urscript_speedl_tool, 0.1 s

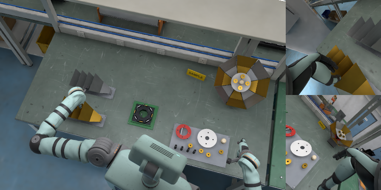R 460 1516 369, 0 100 0, 26 0 96, 81, tips 13 -10 103, 17 85 106, 3 88 105. L -384 1554 633, 27 96 -8, 93 -28 -25, 15, tips 13 -25 104, 20 -53 105, 5 -53 105. Base. Camera 1718, -1 91 41, 100 1 0

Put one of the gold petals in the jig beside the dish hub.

speedl(in_tool([0.000, 0.000, 0.000, 0.00, 0.00, 0.00]), a=5) # right
rq_move(0) # right
set_thumb([0.000, 0.000, 0.000]) # right
set_index([0.000, 0.000, 0.000]) # right
set_middle([0.000, 0.000, 0.000]) # right
speedl(in_tool([0.009, -0.001, 0.151, 0.00, 0.00, 0.00]), a=5) # left
rq_move(206) # left
set_thumb([0.000, 0.000, 0.000]) # left
set_index([0.000, 0.000, 0.000]) # left
set_middle([0.000, 0.000, 0.000]) # left
set_base([0.000, 0.000, 0.00])
